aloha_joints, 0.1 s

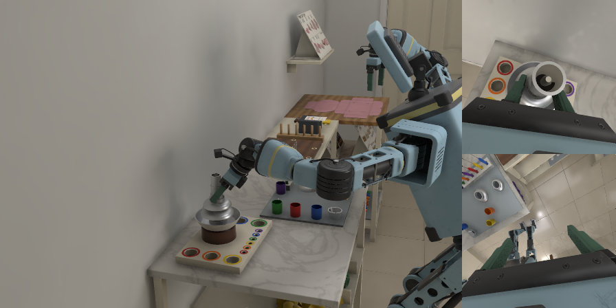R joints 160 58 -91 107 -56 115 -123, 387 -302 1196, 0 1 -100, 0 -100 -1, 110. L joints 121 78 -90 95 66 -63 43, 586 561 979, 57 23 -79, 36 -93 0, 50. Torso joints 391. Base. Camera -383 1779 1676, 56 -76 -34, -81 -58 -4
[2.117, 1.366, -1.576, 1.651, 1.151, -1.107, 0.749, 0.45, 2.799, 1.004, -1.590, 1.866, -0.972, 2.005, -2.146, 1.00, 0.391, 0.000, 0.000, 0.000]

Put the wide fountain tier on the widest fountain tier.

[2.117, 1.366, -1.576, 1.651, 1.151, -1.107, 0.749, 0.58, 2.799, 1.003, -1.590, 1.866, -0.972, 2.005, -2.145, 1.00, 0.391, 0.000, 0.000, 0.000]
